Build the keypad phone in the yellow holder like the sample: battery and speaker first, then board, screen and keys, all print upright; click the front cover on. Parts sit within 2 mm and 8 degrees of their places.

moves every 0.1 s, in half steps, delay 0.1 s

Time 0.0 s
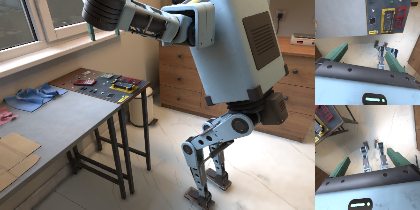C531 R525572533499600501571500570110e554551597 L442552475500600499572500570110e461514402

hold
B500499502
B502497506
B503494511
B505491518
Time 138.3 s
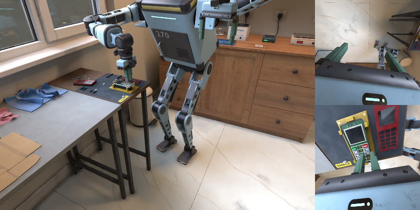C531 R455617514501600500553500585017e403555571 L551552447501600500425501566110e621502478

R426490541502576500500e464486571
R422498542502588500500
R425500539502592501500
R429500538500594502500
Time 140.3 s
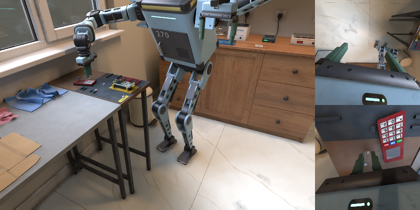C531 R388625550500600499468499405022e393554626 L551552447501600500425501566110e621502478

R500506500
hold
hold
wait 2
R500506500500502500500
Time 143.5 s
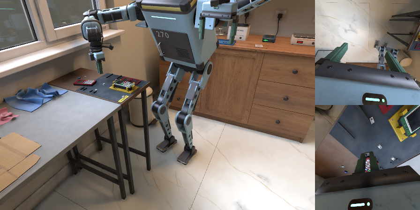C531 R413615537499600499561500421013e391552613 L551552447501600500425501566110e621502478

R569500462500406498500e506502441
R569500462500406498500e509502436
R569500462500408500500e511504435
R571498462500408500500e514500433
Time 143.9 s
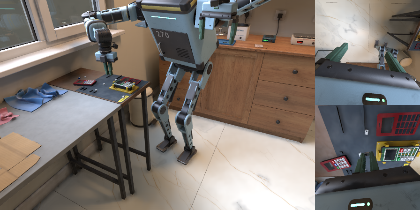C531 R427615529500600500598500479013e393552600 L551552447501600500425501566110e621502478

R573500461500406500500e519496427
R574500459500406498500
R580500457500406498500
R582500457498410500500
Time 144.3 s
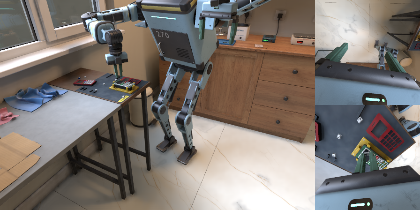C531 R443615521500600500589500546013e397552584 L551552447501600500425501566110e621502478

R577506460498422500500
R564514466500438500500
R538520478500462500500
R515522492500480498500
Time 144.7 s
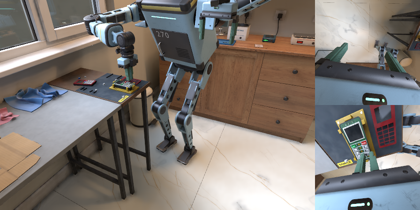C531 R458617513500600500553500585013e404553569 L551552447501600500425501566110e621502478

R502518500500492498500
R500512500
R500504500
hold
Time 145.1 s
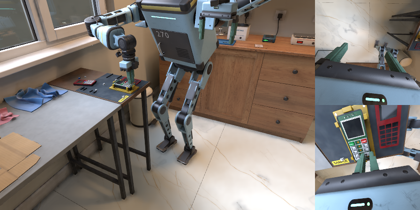C531 R459620512500600500548500588013e406555567 L551552447501600500425501566110e621502478

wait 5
R500502500
R500506500
R500508500
R500506500
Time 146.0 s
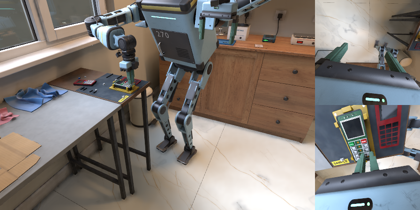C531 R459620512500600500548500588013e406556568 L551552447501600500425501566110e621502478

R500504500
hold
hold
hold
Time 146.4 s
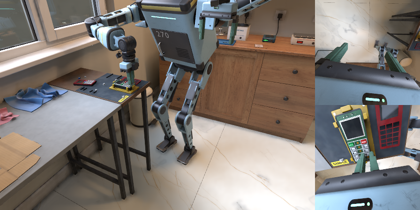C531 R459621512500600500548500588013e406556568 L551552447501600500425501566110e621502478

R500500500501500498504
hold
R500500500500500500500
hold
hold
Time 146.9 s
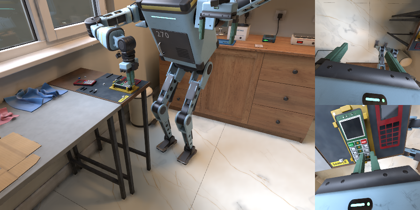C531 R459621512501600500548499588017e406556568 L551552447501600500425501566110e621502478

hold
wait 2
R498488500
R492476508500502500500
R474478529500506500500e477480532
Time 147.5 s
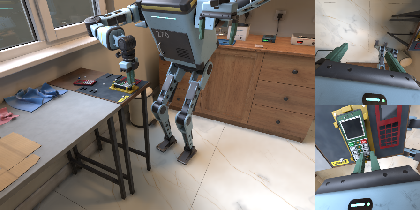C531 R459620512501600500548500588017e406556568 L551552447501600500425501566110e621502478

R455486552500510500504e463482559
R436494574500514500500e454488588
R424500585500518500500e453492609
R421502588500520500500
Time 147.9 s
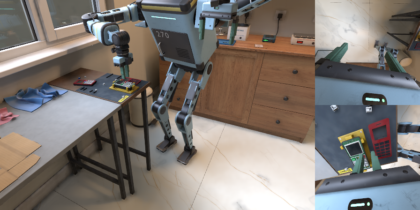C531 R448617525501600499555500583021e398552580 L551552447501600500425500566110e621502478

R426506584500518502500
R446522563500514502500
R468536539500510500500
R484536518
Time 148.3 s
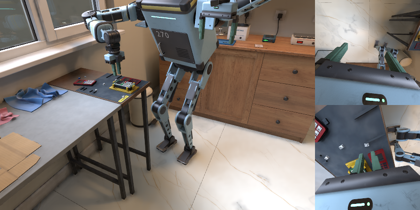C531 R434620540500600499565501576021e392552603 L551552447501600500425500566110e621502478

R494526508502502501500
R499516502
R500508500500500500500
R500504498
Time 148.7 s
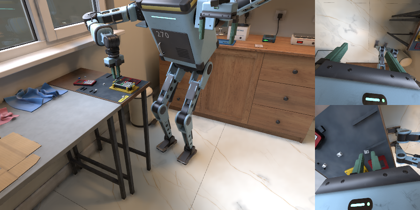C531 R433625542500600500566500575021e392555606 L551552447501600500425501566110e621502478

hold
hold
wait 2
R500506500
R500514498500502500500
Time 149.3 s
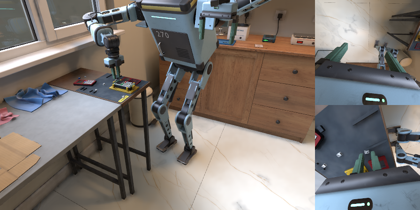C531 R433626542500600499566500575021e392555606 L551552447501600500425501566110e621502478

R501516498
R502510500
R500506502
hold
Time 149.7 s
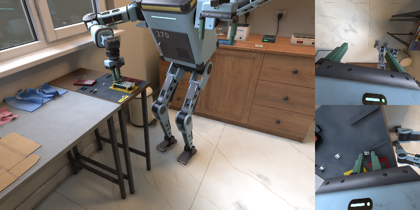C531 R433628541500600499567500574021e393556605 L551552447501600500425501566110e621502478

hold
hold
R500500500500500500497
hold
R500500500500500500497
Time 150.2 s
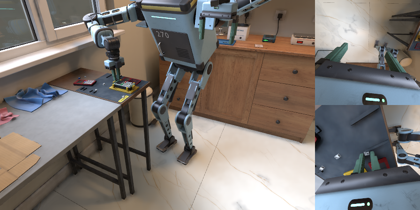C531 R433629541500600499567500574018e393557605 L551552447501600500425501566110e621502478

hold
R500498500500500500497
hold
R500500500500500500497
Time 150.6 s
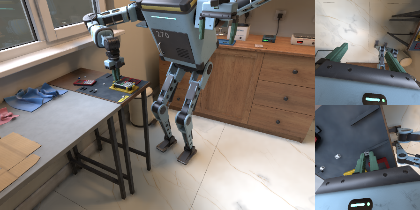C531 R433628541500600499567500574013e392557605 L551552447501600500425501566110e621502478

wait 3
R503500495
R507500494
hold
R501496498
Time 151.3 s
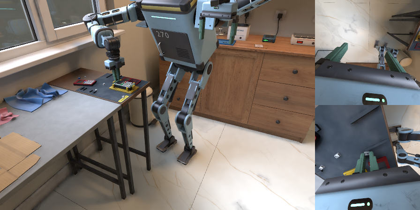C531 R434628541500600499567500574013e393557604 L551552447501600500425501566110e621502478

R500486498500502500500
R500474498500508500500e498482499
R503464497500532500500e497480497
R506456492500556500500e499486494
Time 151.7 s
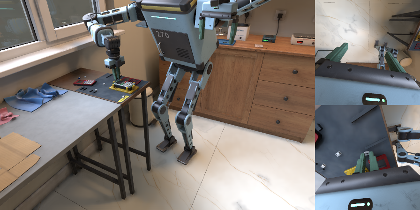C531 R434626540500600499569500573013e392555604 L551552447501600500425501566110e621502478

R515460484500576500500e501492481
R522468474500586500500e504496468
R527480468500590500500e508506459
R529490466500592500500e510512456
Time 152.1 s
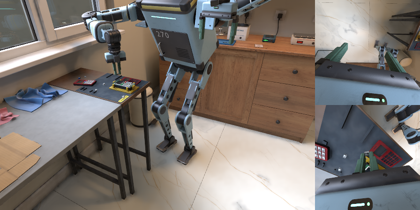C531 R437617537500600499596500529013e393553600 L551552447501600500425501566110e621502478

R529498468500594500500e512514456
R529500468500592500500e512514458
R529502468500592500500e513514460
R530502470500592500500
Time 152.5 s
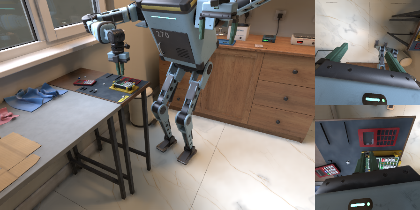C531 R443616530500600499593500462013e395556591 L551552447501600500425501566110e621502478

R527500468500592500500
R527500468500592500500
R529500466500594500500
R531500468500592500500e523516459
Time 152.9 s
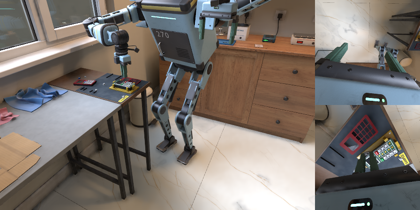C531 R449616523500600499548499412013e399560582 L551552447501600500425501566110e621502478

R533500465498592500500e525514459
R534502463498588500500e527516458
R531506466500576500500e526518463
R526508471500560500500
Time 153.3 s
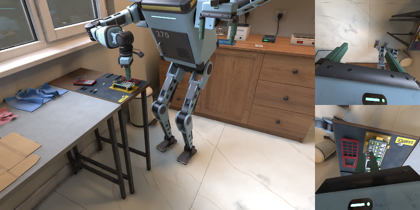C531 R456616516499600499483499401013e404563574 L551552447501600500425501566110e621502478

R517512484500538500500
R507516494500520498500
R500514500
R500508500500502500500
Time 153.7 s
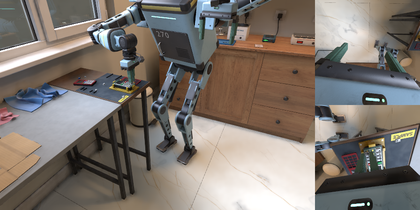C531 R460619512500600499453499412013e408567569 L551552447501600500425501566110e621502478

R500504500
hold
hold
hold
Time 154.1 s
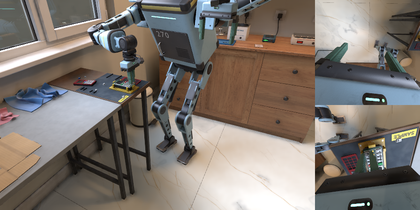C531 R460620512500600499452499412013e408567569 L551552447501600500425501566110e621502478

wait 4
R498502500498500500500
R498504500
R500504500
hold
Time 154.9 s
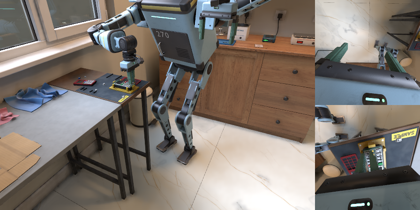C531 R459620512500600498452498412013e408568570 L551552447501600500425501566110e621502478

hold
hold
R500500500500500500504
hold
hold
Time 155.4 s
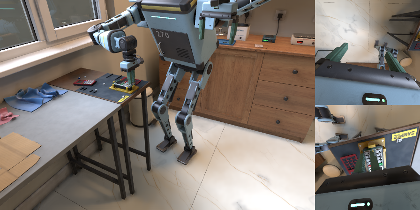C531 R459621512500600498452498412017e408568570 L551552447501600500425501566110e621502478

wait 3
R499490496
R495482487
R485484463500498500500
R476492436500496500505
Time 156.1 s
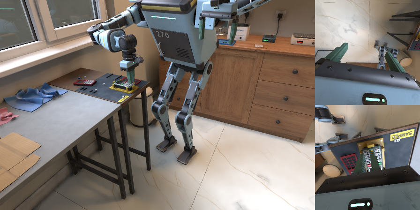C531 R459619511500600498452498412017e408567569 L551552447501600500425501566110e621502478

R468498413500494500500
R464506406500494500500
R471520427500496500500
R483532455500496500500
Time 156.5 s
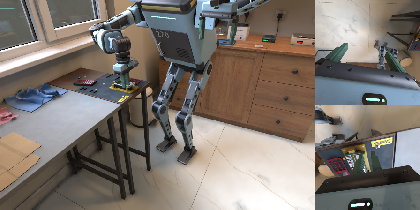C531 R453618494500600499456499410022e413564561 L551552447501600500425501566110e621502478

R493534479
R496526493
R500516498
R500508498
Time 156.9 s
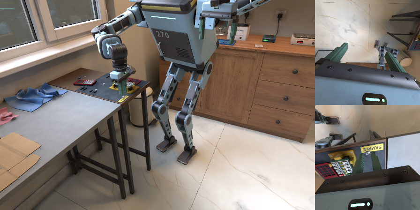C531 R450624488500600500457500410022e417566558 L551552447501600500425501566110e621502478

R500504500
hold
hold
hold
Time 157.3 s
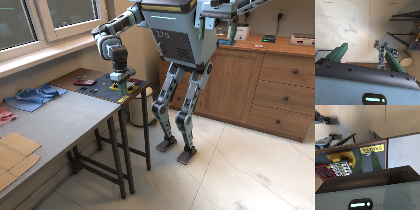C531 R450625488500600499457499410022e417567558 L551552447501600500425501566110e621502478

hold
R498506500
R498514500
R499516502
R500510500
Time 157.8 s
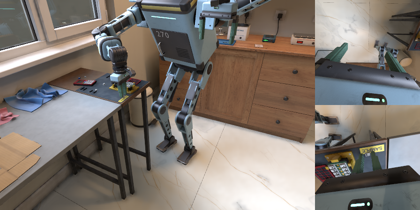C531 R450628488500600499457499410022e417568558 L551552447501600500425501566110e621502478

hold
R502502500
R500502500500498500497
R500500500500498500496
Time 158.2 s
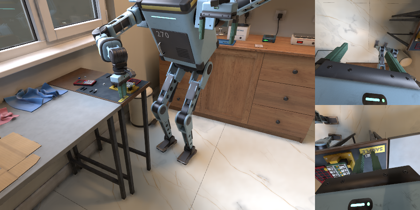C531 R450628488500600499457499410022e417568558 L551552447501600500425501566110e621502478

hold
R500500500500500500497
hold
R500500500500502500497
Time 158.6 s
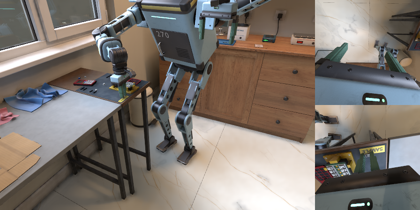C531 R450628488500600499458499409015e417568558 L551552447501600500425501566110e621502478

hold
hold
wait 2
R500488500500498500500
R500478502500492500500
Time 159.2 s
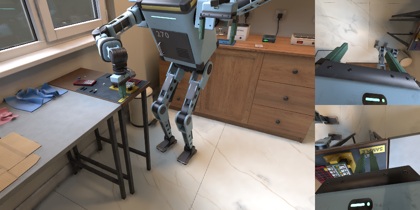C531 R450628488500600499457499410013e417568558 L551552447501600500425501566110e621502478

R500472502500472500500
R501474504500448500500
R501472506500430500500
R502474510500418500500e488470501
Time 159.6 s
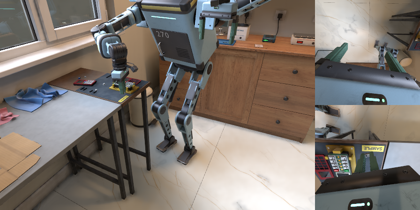C531 R450622489500600499483499401013e416565558 L551552447501600500425501566110e621502478

R503476514500412500500
R504482517500412500500
R505488519500412500500
R507490521500412500500
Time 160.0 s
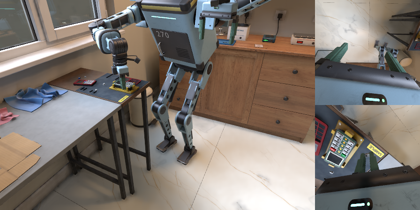C531 R451618492500600499546499411013e413560559 L551552447501600500425501566110e621502478

R507494521500412500500
R506496523500410500500
R506498523500410500500
R505500521500412500500
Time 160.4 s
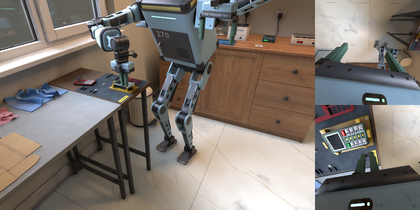C531 R453617497500600499591499458013e411558561 L551552447501600500425501566110e621502478

R505500521500412500500
R508500523502412500500
R506500525502412500500
R506500525500412500500
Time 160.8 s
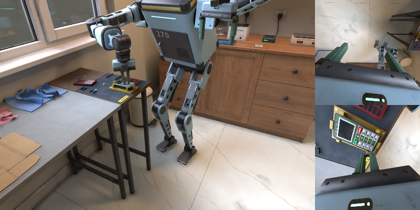C531 R454617501500600500598500522013e409556564 L551552447501600500425501566110e621502478

R507500527500412500500e488486511
R507502527500416500500e490486511
R506504523500430500500
R505506519500448500500
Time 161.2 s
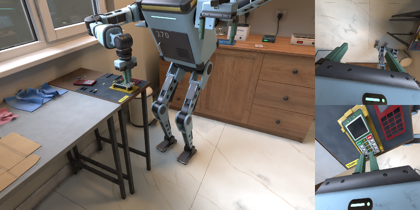C531 R455617507500600500566500575013e406554566 L551552447501600500425501566110e621502478

R503510512500468500500
R501512506500482500500
R502510501
R502508500
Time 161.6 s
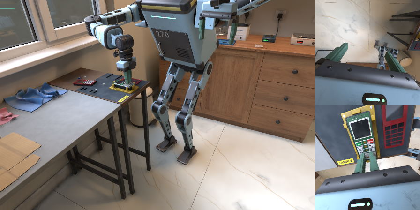C531 R456619509500600499548501588013e406554567 L551552447501600500425501566110e621502478

R500504500
hold
hold
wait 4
R501502498501500498500
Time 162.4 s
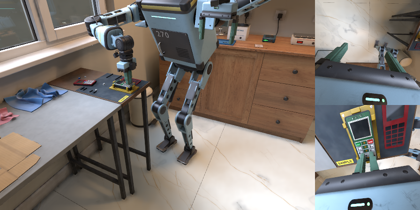C531 R456620509500600500548501588013e406555567 L551552447501600500425501566110e621502478

hold
R502502500
R502502500
R502504500
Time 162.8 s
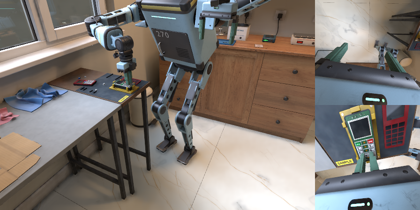C531 R456620509501600500548499588013e406555567 L551552447501600500425501566110e621502478

hold
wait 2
R500500500500500500504
hold
hold
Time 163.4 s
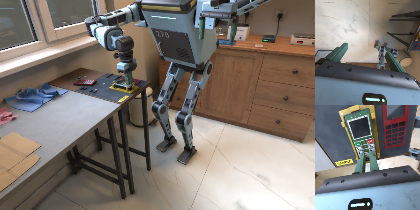C531 R456621509501600500548499588013e406555567 L551552447501600500425501566110e621502478

hold
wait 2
R494488501
R485478506
R459480518500498500500
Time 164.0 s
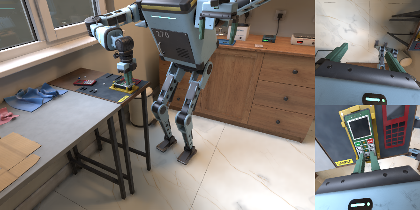C531 R456620509501600500548499588017e406555567 L551552447501600500425501566110e621502478

R430490534500496500504
R404496547500494500500
R391500552500492500500
R387504553500492500500
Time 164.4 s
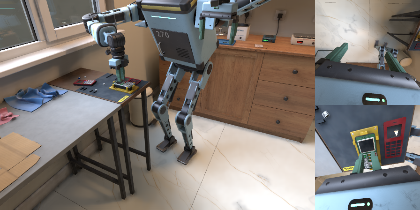C531 R443617515501600500546500589021e399552579 L551552447501600500425500566110e621502478

R393508551500492502500e472488587
R414522542500492502500e483492564
R439534530e492504541
R467536516500498500500e498514523
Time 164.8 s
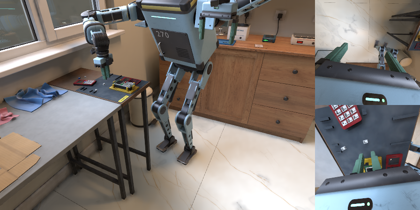C531 R421619526500600500540500592021e393551597 L551552447501600500425500566110e621502478

R485526508
R494516501
R498510500
hold
